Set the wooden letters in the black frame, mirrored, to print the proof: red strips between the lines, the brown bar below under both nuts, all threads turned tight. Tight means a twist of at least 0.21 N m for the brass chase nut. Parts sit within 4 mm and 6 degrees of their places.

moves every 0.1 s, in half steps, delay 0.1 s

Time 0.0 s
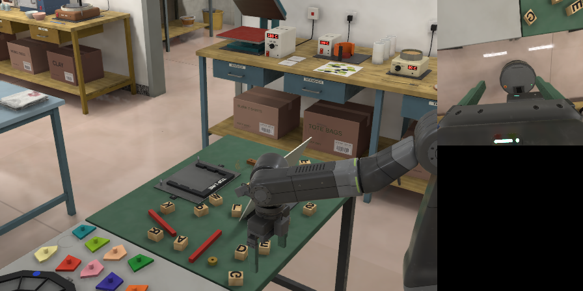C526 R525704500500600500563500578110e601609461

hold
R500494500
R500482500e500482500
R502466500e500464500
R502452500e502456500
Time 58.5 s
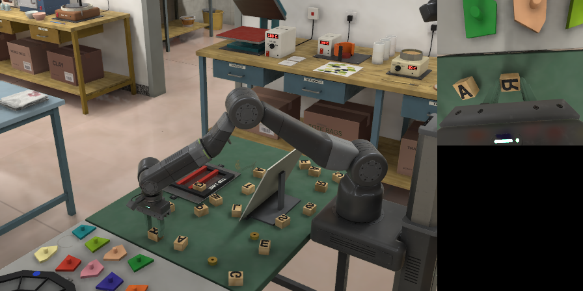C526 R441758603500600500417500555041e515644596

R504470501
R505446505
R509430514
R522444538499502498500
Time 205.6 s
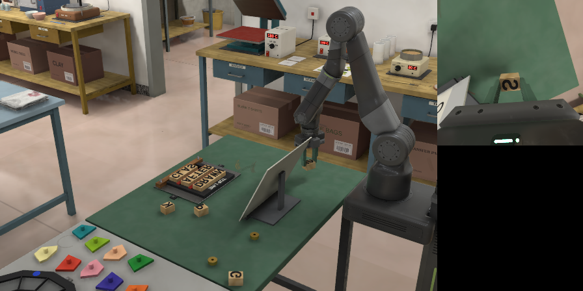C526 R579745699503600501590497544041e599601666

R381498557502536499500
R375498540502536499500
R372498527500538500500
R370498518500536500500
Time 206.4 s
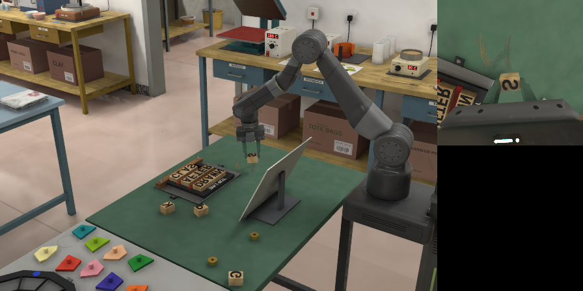C526 R524745714508600499599492490041e573620672

R371498514500536500500
R369498515500536500500
R373498514500536500500
R379498514500534500500
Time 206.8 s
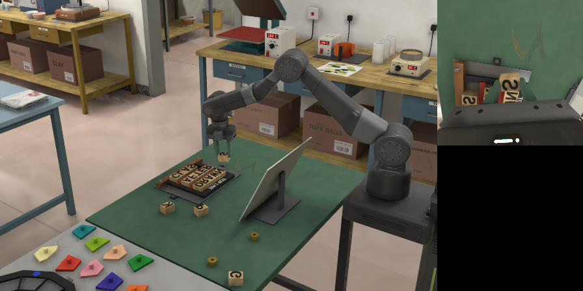C526 R495744717509600496592491463041e559637674

R390498512500530500500
R407498510498526500500
R436502507500520502500
R468504505500510502500
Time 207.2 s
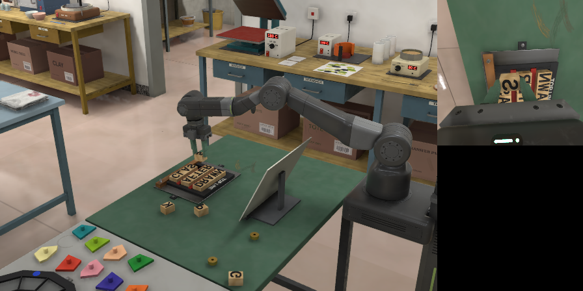C526 R473745719509599494582489444041e546662676

R489502502
R500502500
R502502500
hold
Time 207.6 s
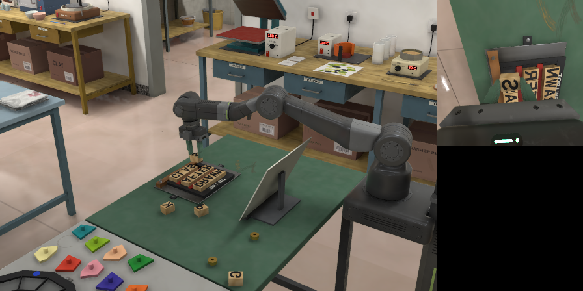C526 R470746720508599493581489442041e544671676

R504498501
hold
hold
hold
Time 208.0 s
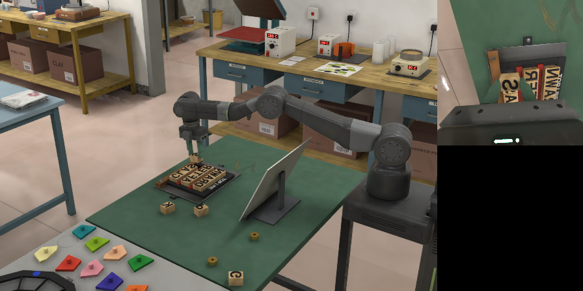C526 R470746720508599493581489442041e544671676

hold
R505498497
hold
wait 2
R502506500
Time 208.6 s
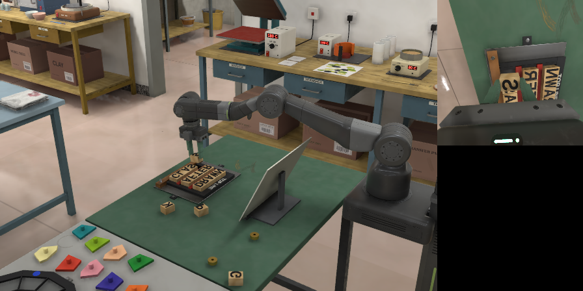C526 R470746720508599493581489442041e544670676

R502514500502502500500
R502518499
R502516499500500500500
R502516499
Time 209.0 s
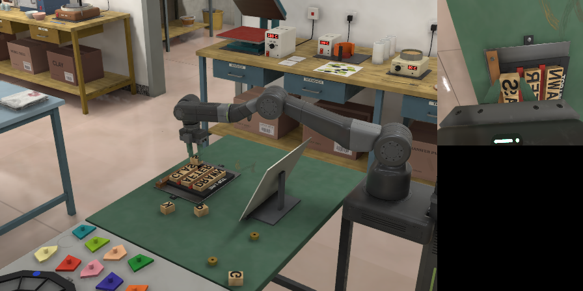C526 R470749719508599494580490441041e544671676

R500514498
R499508498
R498502500501500502500
R501504502503500505500
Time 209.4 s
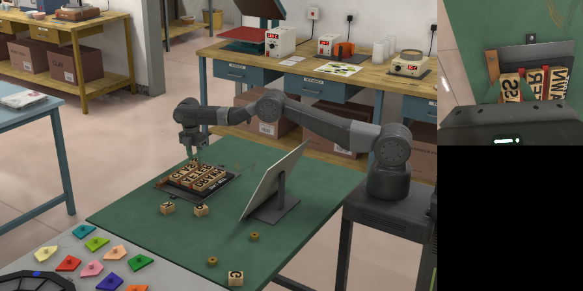C526 R470752719508599494580490441041e543674676

R504506501506500508500
R504510499508500510500
R502510499508500510500
R504510499504500507500
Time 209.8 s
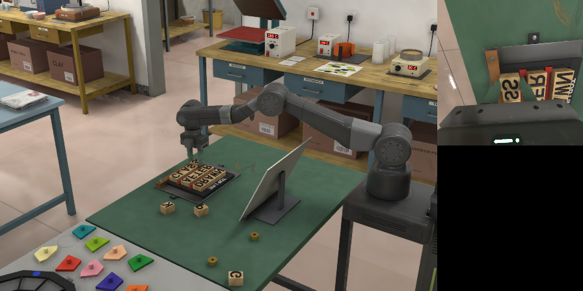C526 R470754719502600498581497441041e544668675

R504506499
R502504499
R502500499
hold
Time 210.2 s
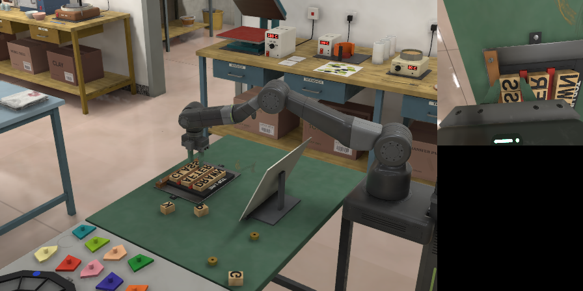C526 R470756719500600500581500441041e545665675

hold
R502500499500500500510
R502500499500500500508
hold
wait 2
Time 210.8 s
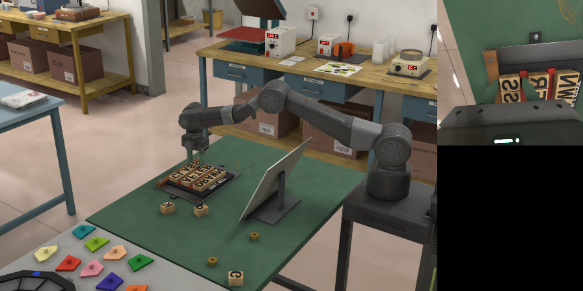C526 R470756719500600500581500441049e545665675

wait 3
R502492500
R502484500
R504470501
R504462501
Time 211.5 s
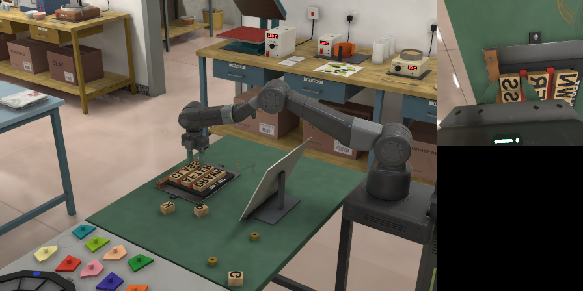C526 R470755719500600500581500441049e545664674

R502468499
R502482499
hold
R502496500
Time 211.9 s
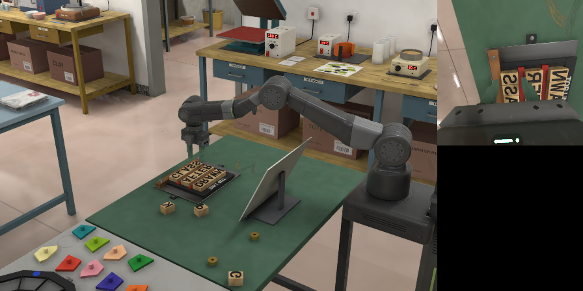C526 R470749719500600500581500441049e546661674

hold
hold
B501504500
B504516500
R500498498 B508531500
